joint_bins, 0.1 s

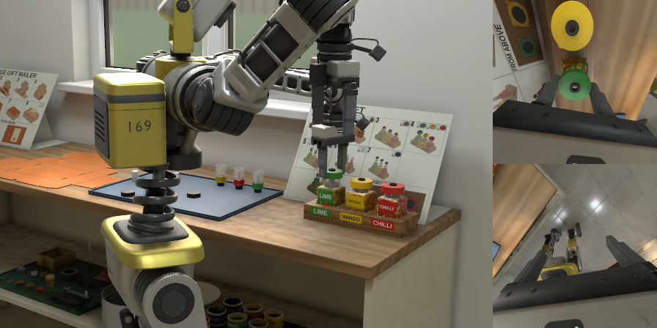R joints -18 130 48 131 -46 81 -119, 279 -197 1180, 0 0 -100, 0 -100 0, 110. L joints 89 40 -97 87 -90 83 154, 500 202 976, 0 0 -100, -96 -29 0, 55. Torso joints 474. Base. Camera -405 -1454 1427, 37 90 -23, 93 -37 1

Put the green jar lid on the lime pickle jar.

128 128 128 128 128 128 128 255 128 128 128 128 128 128 114 114 128 128 128 128
